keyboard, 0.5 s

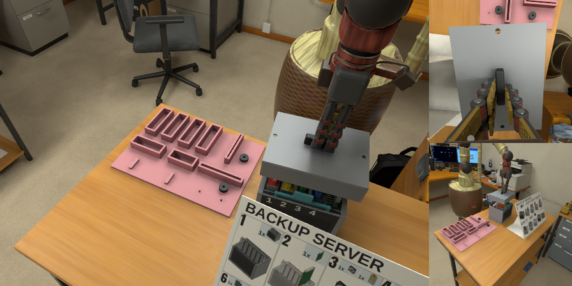R 229 455 451, 0 100 0, 33 0 95, 13. Camera 737, 1 72 69, 100 -2 0

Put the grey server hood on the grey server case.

> d1 f16 w2 x13
